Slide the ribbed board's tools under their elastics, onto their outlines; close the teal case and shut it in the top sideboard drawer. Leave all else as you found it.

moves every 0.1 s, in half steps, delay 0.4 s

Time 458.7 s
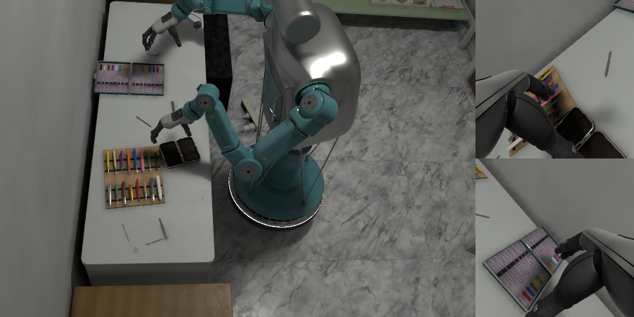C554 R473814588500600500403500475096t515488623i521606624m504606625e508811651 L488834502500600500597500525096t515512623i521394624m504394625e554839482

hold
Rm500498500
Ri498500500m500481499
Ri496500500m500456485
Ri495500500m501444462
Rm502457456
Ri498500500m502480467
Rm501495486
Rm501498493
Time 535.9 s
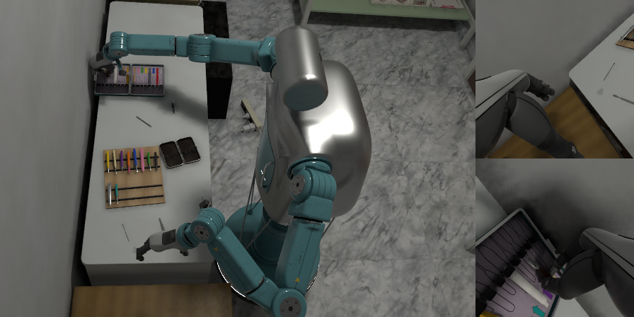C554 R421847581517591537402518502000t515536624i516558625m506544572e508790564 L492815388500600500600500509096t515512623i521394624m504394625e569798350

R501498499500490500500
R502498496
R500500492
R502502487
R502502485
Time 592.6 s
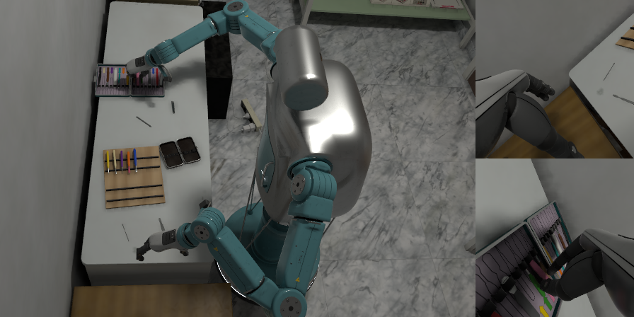C554 R450847579494591540401500485004t515533624i516559626m506544571e537783600 L492815388500600500600500509096t515512623i521394624m504394625e569797350

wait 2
R502468490t500502500i500498500
R503440473
R504450445494498500500
R505476420487498498500
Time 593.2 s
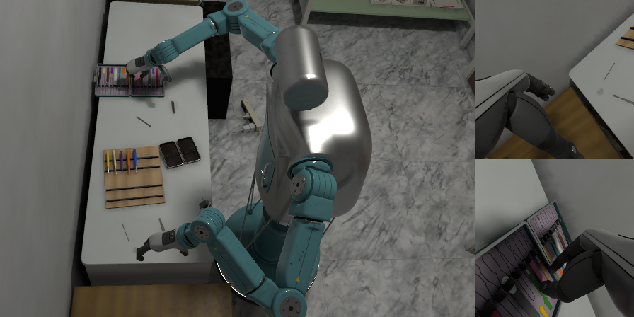C554 R450847579494591540401500485008t515531624i515563626m506544574e537783600 L492815388500600500600500509096t515512623i521394624m504394625e569797350

R509492403486498497500e471508480
R509496394486498497500e464512473
R509498391486498497500e460514469
R509498391486498497500
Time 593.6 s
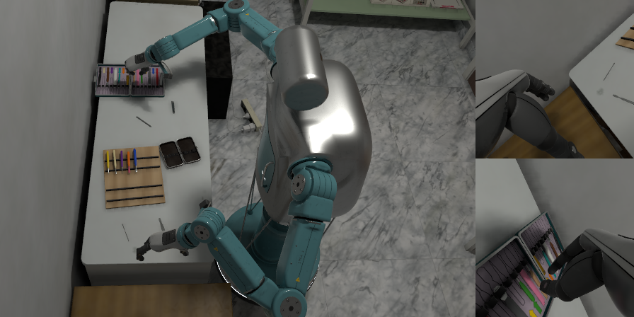C554 R450839575493592540401500485005t515532624i515561626m506544574e537781600 L492815388500600500600500509096t515512623i521394624m504394625e569797350

R509498391485496498500
R509498391485496498500
R511498390486498497500
R509498391486498497500
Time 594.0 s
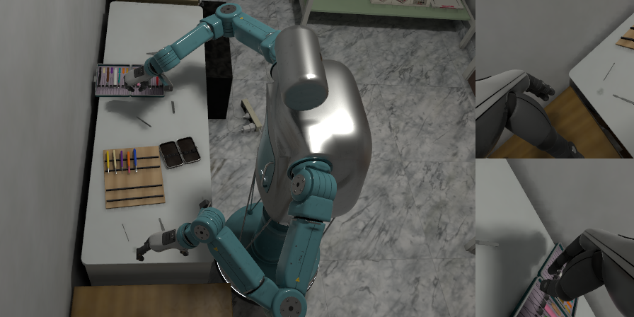C554 R453837551495596529402500483005t515533624i515561626m506544574e529784594 L492815388500600500600500509096t515512623i521394624m504394625e569797350

R509500391485498498500e463516445
R509500391485498498500e464514440
R509498391485496498500e466516436
R509500394486496497500e470518435
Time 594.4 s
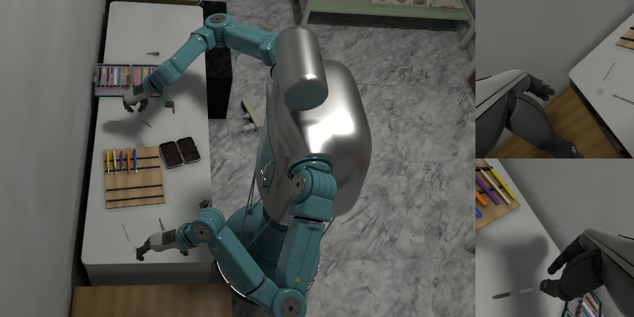C554 R455837527497598518402500481005t515533624i515561626m506544574e521789584 L492815388500600500600500509096t515512623i521394624m504394625e569798350

R507498410487498498500e476514441
R506498429490500498500
R505500461494498500500
hold
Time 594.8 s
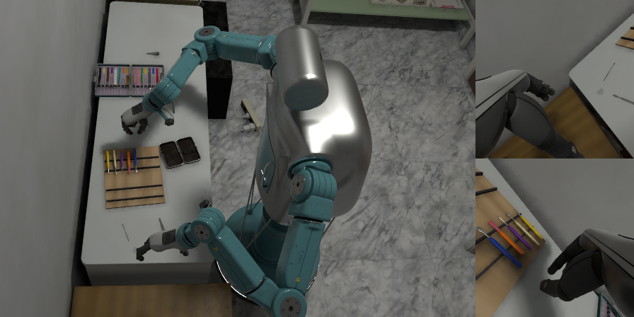C554 R457837502499600507402500479005t515533624i515561626m506544574e513792571 L492815388500600500600500509096t515512623i521394624m504394625e569797350

R500500500
R500500500
R501502499497502500500
R503518497490504498500
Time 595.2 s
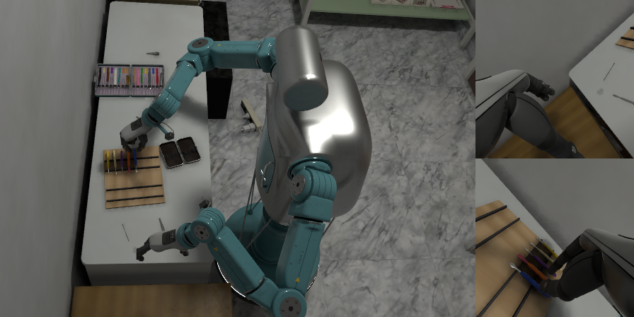C554 R459836487500600500403500477005t515533624i515561626m506544574e509795561 L492815388500600500600500509096t515512623i521394624m504394625e569797350

R504534496480504496500
R503534497480504496500
R503528497483504496500
R503524497
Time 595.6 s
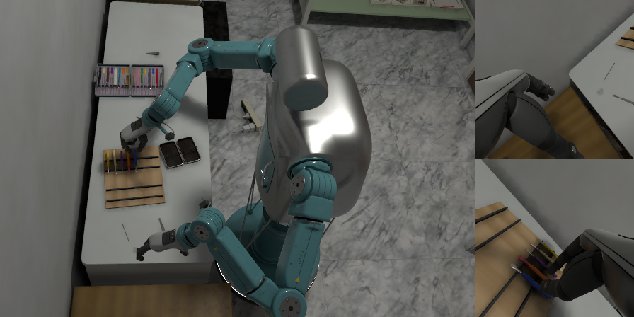C554 R459837487500600499403500478005t515533624i515561626m506544574e510795561 L492815388500600500600500509096t515512623i521394624m504394625e569797350

R504520499
R507512499
R510504496
R509500498
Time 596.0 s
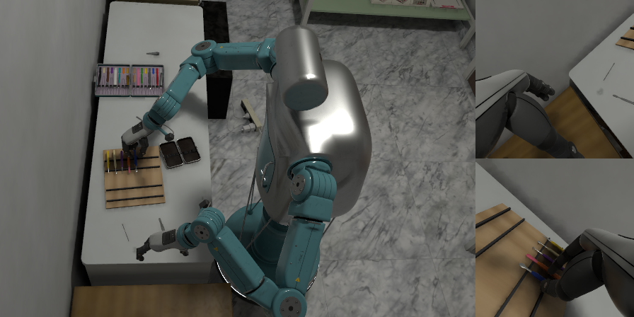C554 R460843485503599486402500481005t515533624i515561626m506544574e513800564 L492815388500600500600500509096t515512623i521394624m504394625e569797350

R507500499
R500502500
R494504500
R493506501
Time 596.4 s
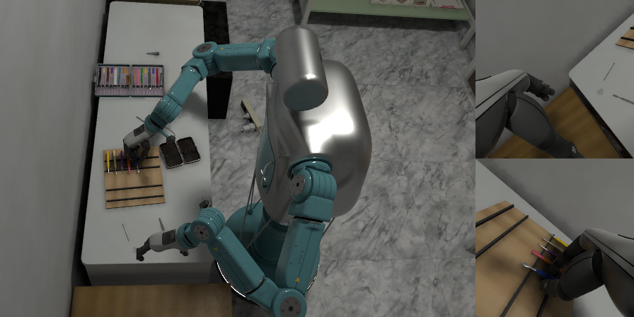C554 R461846485503599485402500481005t515533624i515561626m506544574e514802564 L492815388500600500600500509096t515512623i521394624m504394625e569797350

R494508503
R499508501
hold
R500500500
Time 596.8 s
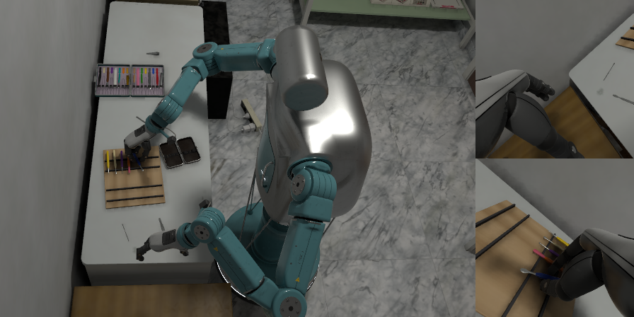C554 R462846485503599485402500481005t515533624i515561626m506544574e515802564 L492815388500600500600500509096t515512623i521394624m504394625e569797350

hold
hold
Rt500505500i501494500
hold
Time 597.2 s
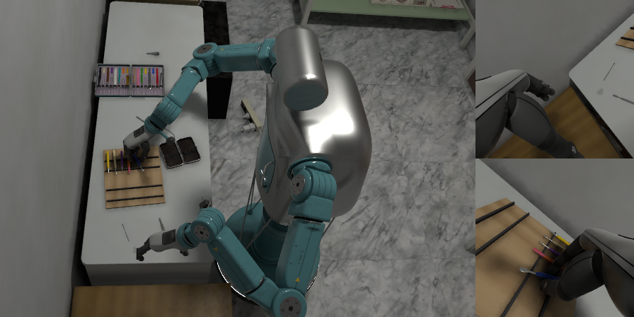C554 R461848485503599485402500481005t515533624i515561626m506544574e515803564 L492815388500600500600500509096t515512623i521394624m504394625e569797350

Rt500505500i501493500
Rt500501500i501495500
Rt500502499i501496498m500500499
Rm500500498
Ri500498498
Ri500500499m500500498
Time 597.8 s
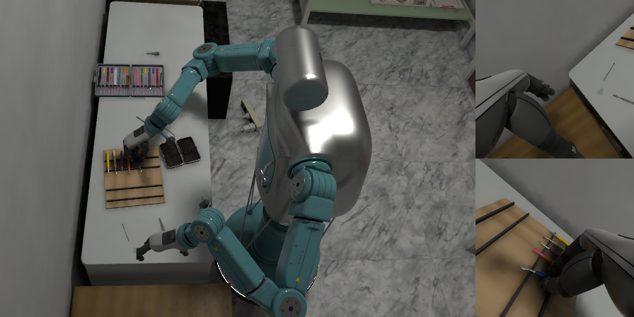C554 R461848485503599485402500481000t515536625i516557627m506544574e515802564 L492815388500600500600500509096t515512623i521394624m504394625e569797350

hold
hold
R500476506
R499454514
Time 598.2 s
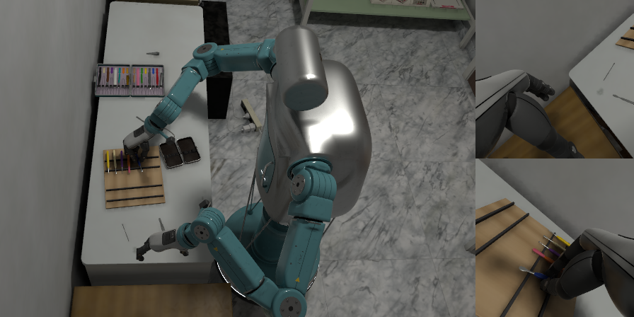C554 R461848485503599485402500481000t515534625i517553626m506544573e515802564 L492815388500600500600500509096t515512623i521394624m504394625e569797350

R500460535504502502500e499472528
R503478560511506501500
R503490584516508499500
R503498601516508499500
R504500608517510501500
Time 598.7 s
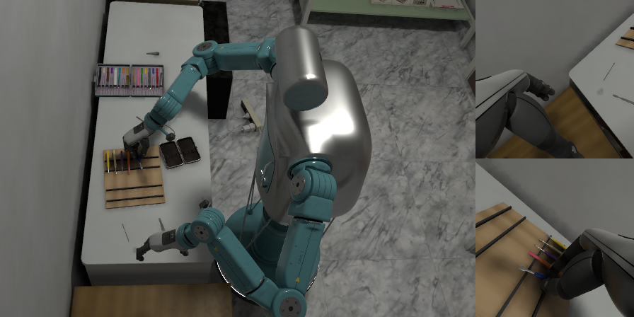C554 R461843486503599485402500481000t515534625i517553626m506544572e514801565 L492815388500600500600500509096t515512623i521394624m504394625e569797350

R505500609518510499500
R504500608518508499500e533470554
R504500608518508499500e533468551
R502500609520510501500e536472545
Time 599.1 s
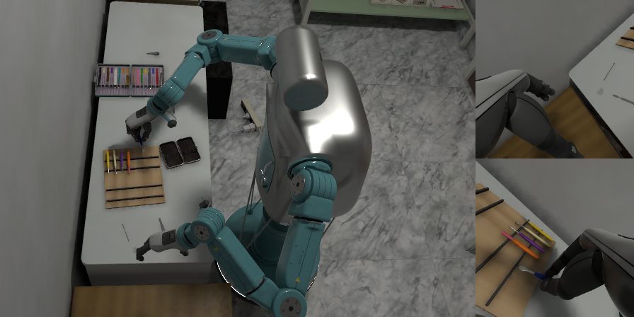C554 R461840504502600495401501486000t515534625i517553626m506544572e518796576 L492815388500600500600500509096t515512623i521394624m504394625e569797350

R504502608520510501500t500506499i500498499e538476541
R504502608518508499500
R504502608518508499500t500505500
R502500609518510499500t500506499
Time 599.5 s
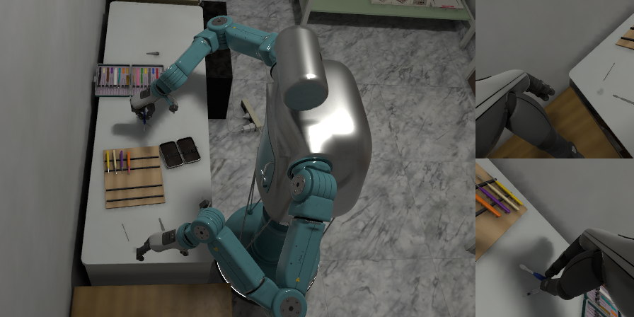C554 R462840528501600508400502493000t515536624i517551625m506544572e525790588 L492815388500600500600500509096t515512623i521394624m504394625e569797350

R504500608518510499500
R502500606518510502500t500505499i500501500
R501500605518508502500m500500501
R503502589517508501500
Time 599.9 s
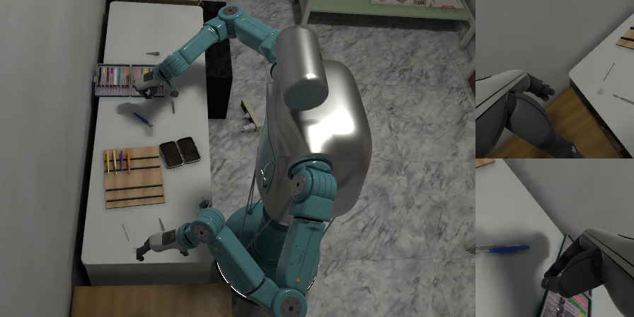C554 R462840552502598522400502500000t515537625i517549625m506544572e534785597 L492815388500600500600500509096t515512623i521394624m504394625e570797350

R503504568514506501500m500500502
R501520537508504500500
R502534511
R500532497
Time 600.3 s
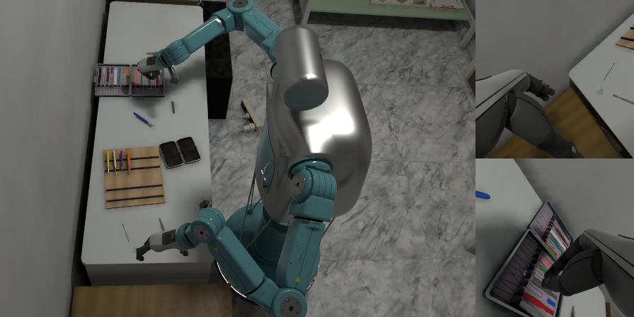C554 R463840576503594534400501507000t515538625i517549625m506544572e542781603 L492815388500600500600500509096t515512623i521394624m504394625e570797350

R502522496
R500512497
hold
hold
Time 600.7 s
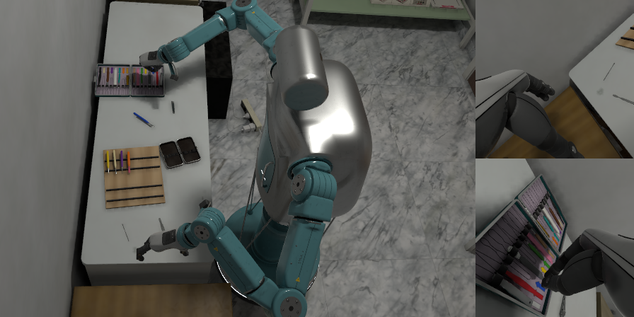C554 R463844585504591540401500510000t515538625i517549625m506544574e544781604 L492815388500600500600500509096t515512623i521394624m504394625e570797350

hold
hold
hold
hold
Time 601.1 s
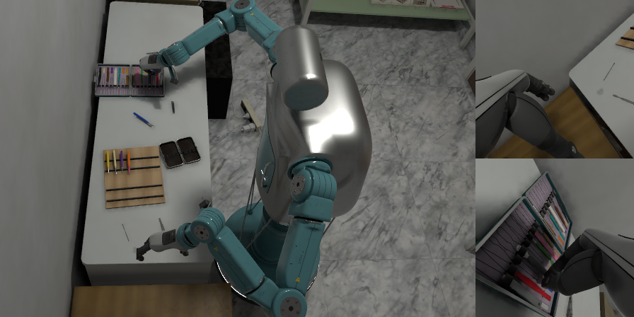C554 R463847585504591540401500510000t515538625i517549625m506544574e544782603 L492815388500600500600500509096t515512623i521394624m504394625e569797350

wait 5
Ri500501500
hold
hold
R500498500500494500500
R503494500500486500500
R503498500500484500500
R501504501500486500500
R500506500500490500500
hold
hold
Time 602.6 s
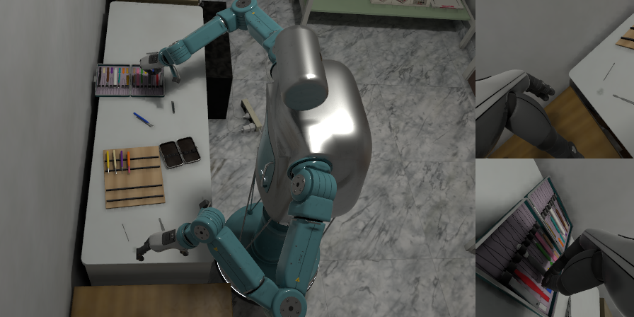C554 R463846585501591541400500504000t515538625i517549625m506544574e545781604 L492815388500600500600500509096t515512623i521394624m504394625e569797350

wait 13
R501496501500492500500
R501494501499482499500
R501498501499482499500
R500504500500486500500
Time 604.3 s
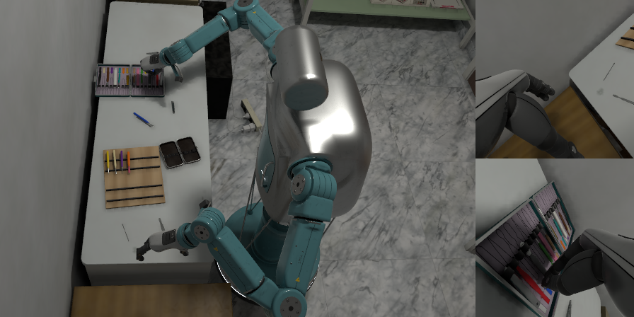C554 R463847585499591541400500498000t515538625i517549625m506544574e546780605 L492815388500600500600500509096t515512623i521394624m504394625e569797350

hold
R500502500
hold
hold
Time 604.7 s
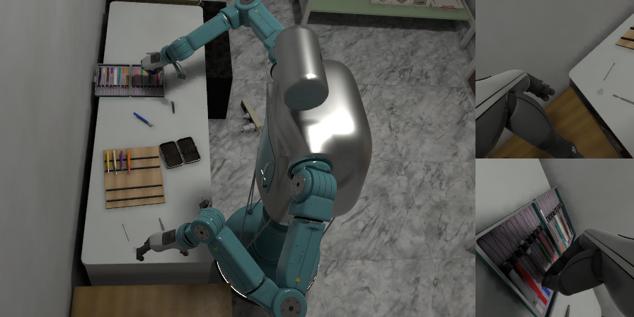C554 R463846585496592540401500489000t515538625i517550625m506544574e548779606 L492815388500600500600500509096t515512623i521394624m504394625e569797350

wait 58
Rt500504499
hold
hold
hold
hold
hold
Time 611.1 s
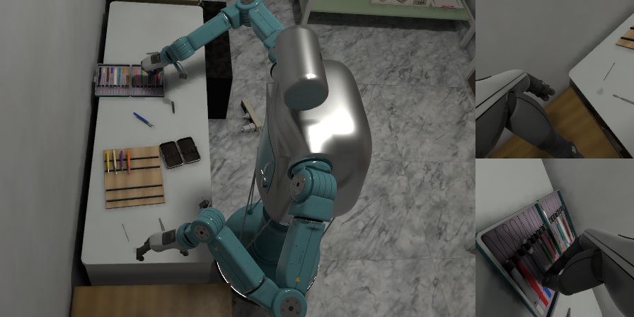C554 R463847585494592540401500486000t515539625i517550625m506544574e549779606 L492815388500600500600500509096t515512623i521394624m504394625e569797350

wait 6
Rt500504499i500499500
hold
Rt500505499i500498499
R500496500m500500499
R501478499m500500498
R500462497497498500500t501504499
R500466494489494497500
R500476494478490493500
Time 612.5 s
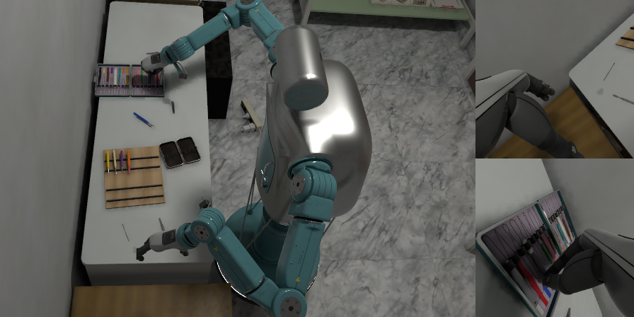C554 R463847585494592540401500486000t515540625i517552626m506544574e549779606 L492815388500600500600500509096t515512623i521394624m504394625e569797350

R500480492472488493500
R502480490469488493500
R502480490469488493500
R499482490471488494500
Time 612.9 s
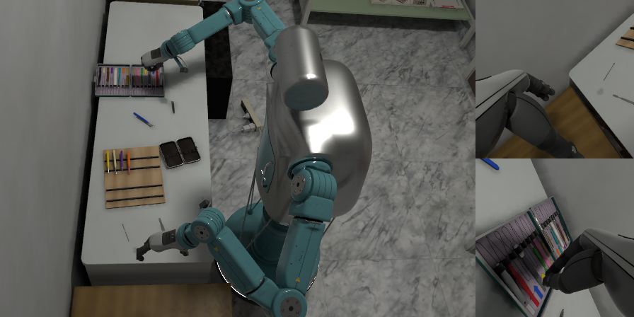C554 R463841584495594534401501483000t515541625i516552626m506544572e550776607 L492815388500600500600500509096t515512623i521394624m504394625e569797350

R499484490473490495500
R500488492479492495500
R502494496487496498500
R500498500
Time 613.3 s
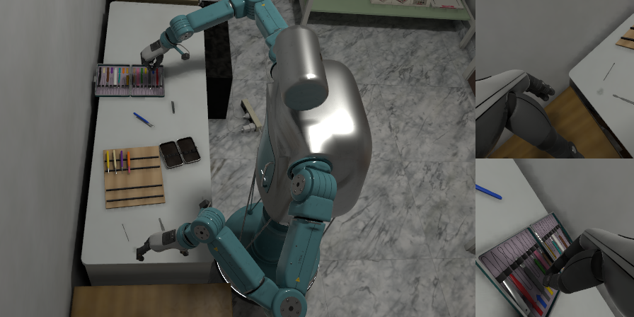C554 R464836581498599513404501473000t515541625i516552626m506544572e553772609 L492815388500600500600500509096t515512623i521394624m504394625e569797350

R500500500
hold
hold
hold
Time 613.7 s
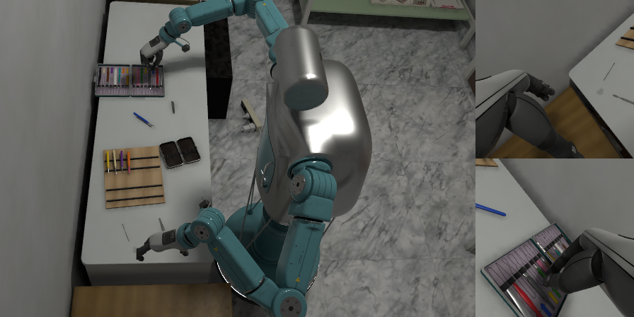C554 R464834579500600500405500469000t515541625i516552626m506544572e554772609 L492815388500600500600500509096t515512623i521394624m504394625e569797350

Rt500501500i500500501
Rt500489502i499515503
Rt499470503i498529503m500500501
Rt501460501i499541500m500500502
Rt501460497i500539496
Rt501471495m500500502
Ri500513496
hold
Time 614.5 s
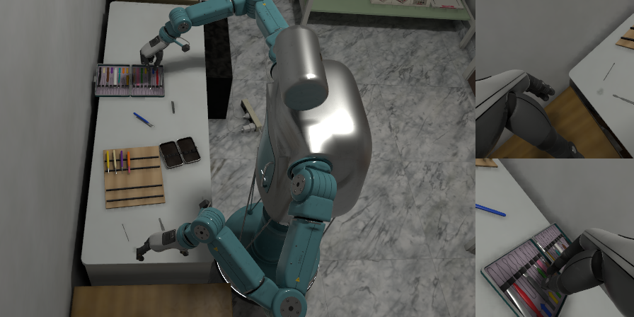C554 R464834579500600500405500469008t514531627i515565628m506544572e554772609 L492815388500600500600500509096t515512623i521394624m504394625e569797350

hold
R498500477500490500500t500505501i500498500
R495502453500478500500t500511501i500494500
R493502436500470500500t500515501i500490500e472512490
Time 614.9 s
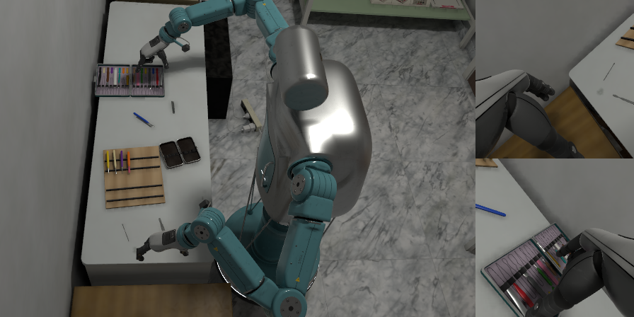C554 R464834579500600500405500469068t515491624i515603625m506544574e554772609 L492815388500600500600500509096t515512623i521394624m504394625e569797350

R492502429500466500500t500513496e467512487
R492500426500464500500t500511491i500491492e461514484
R492502426500464500500t500512483i500489485
R492502426500464500500t500509486i501489483
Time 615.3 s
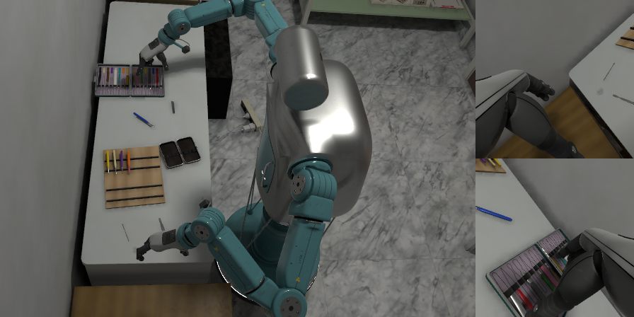C554 R463835574500600500408500461063t515493624i515598626m506544574e552773608 L492815388500600500600500509096t515512623i521394624m504394625e569797350

R492502426500466500500t500511490i501491488
R494502435500466500500t501511496i501490495
R494502446500466500500t501510498i501490499
R495506456500476500500t501510499i501489500
